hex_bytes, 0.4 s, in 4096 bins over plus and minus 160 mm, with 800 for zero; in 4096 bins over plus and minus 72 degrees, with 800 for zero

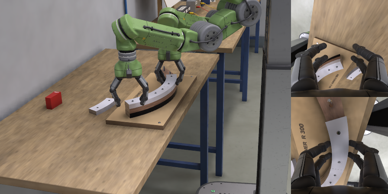R 73 638 1760, 1 100 1, 99 0 -17, 42, tips 18 -28 146, 18 30 147, -18 29 146, -18 -29 146. L -80 595 1457, 0 100 0, -100 0 -5, 66, tips 19 41 147, 18 -41 146, -18 -40 146, -18 41 146. Base. Camera 710, -2 37 93, 100 5 0

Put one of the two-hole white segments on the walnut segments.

9956AD65B8008008007AB8007518108008A38058008AA80580075281155096B8097FF8028F77A9800800800800800800800800800800800800800800800
